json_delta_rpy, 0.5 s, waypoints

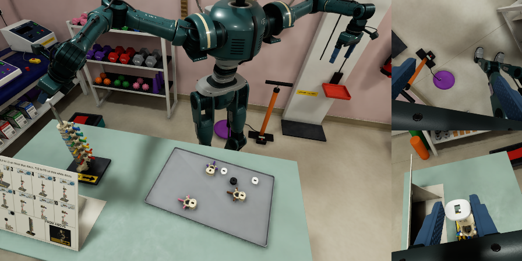R 85 -798 419, -45 -55 -71, -77 63 0, 37. L 294 469 366, 1 0 -100, 0 -100 0, 110. Base. Camera 820 -665 840, -61 36 -70, 49 87 2

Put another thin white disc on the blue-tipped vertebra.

{"right": {"position": {"x": -1.7, "y": -1.7, "z": -60.5}, "rotation": {"roll": -0.1, "pitch": 0.0, "yaw": 0.1}, "grip": 0.29}, "left": {"position": {"x": 0.0, "y": 0.2, "z": -0.1}}, "base": {"forward": -0.2, "left": 0.1, "turn_left": 0.0}}
